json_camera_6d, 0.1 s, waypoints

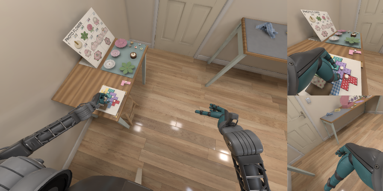R 323 70 545, -45 -25 86, 89 -20 41, 96, tips 15 -12 123, 21 106 124, 4 106 125, -13 107 122. L -272 29 785, 48 15 86, 35 87 -35, 11, tips 15 -28 124, 15 -66 125, 7 -43 73, -10 -40 66. Base. Camera 1576, 0 -39 -92
{"right": {"position": [0.323, 0.070, 0.545], "rotation": [-0.072, -0.947, -0.312, 0.888, -0.204, 0.413], "gripper": 0.096, "thumb": [0.015, -0.012, 0.123], "index": [0.021, 0.106, 0.124], "middle": [0.004, 0.106, 0.125], "ring": [-0.013, 0.107, 0.122]}, "left": {"position": [-0.272, 0.029, 0.785], "rotation": [0.803, -0.471, -0.364, 0.352, 0.869, -0.349], "gripper": 0.011, "thumb": [0.015, -0.028, 0.124], "index": [0.015, -0.066, 0.125], "middle": [0.007, -0.043, 0.073], "ring": [-0.010, -0.040, 0.066]}, "base": [0.000, 0.000, 0.000]}

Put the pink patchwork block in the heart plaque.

{"right": {"position": [0.323, 0.070, 0.545], "rotation": [-0.072, -0.947, -0.312, 0.888, -0.204, 0.413], "gripper": 0.096, "thumb": [0.015, -0.012, 0.123], "index": [0.021, 0.106, 0.124], "middle": [0.004, 0.106, 0.125], "ring": [-0.013, 0.107, 0.122]}, "left": {"position": [-0.251, -0.031, 0.808], "rotation": [0.839, -0.356, -0.411, 0.204, 0.907, -0.368], "gripper": 0.012, "thumb": [0.015, -0.028, 0.124], "index": [0.014, -0.066, 0.126], "middle": [0.007, -0.043, 0.073], "ring": [-0.010, -0.040, 0.065]}, "base": [0.000, 0.000, 0.000]}
